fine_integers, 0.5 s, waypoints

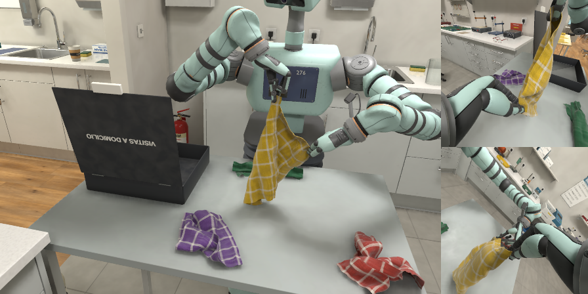R 460 -34 341, 1 0 -100, 12 99 0, 0, tips 5 37 104, 15 39 104, 5 39 53. L 471 70 203, -56 -43 -71, -72 67 16, 0, tips 12 -32 106, 14 -40 105, 5 -37 55. Base. Camera 1310 -8 598, -89 -18 -43, -20 98 1
46042,-3424,34138,1899,31301,31,0,497,3732,10428,1494,3886,10420,481,3918,5266,47139,6996,20298,10226,-21417,2045,0,1241,-3166,10563,1438,-4022,10461,534,-3728,5461,0,0,0

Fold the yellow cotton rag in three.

46804,-4981,33638,7412,30506,0,0,1436,5259,10002,1646,2845,9953,506,3800,5322,47761,9058,22830,13109,-22103,2562,0,1338,-4394,10173,1563,-3283,10146,534,-3679,5493,30,3,0
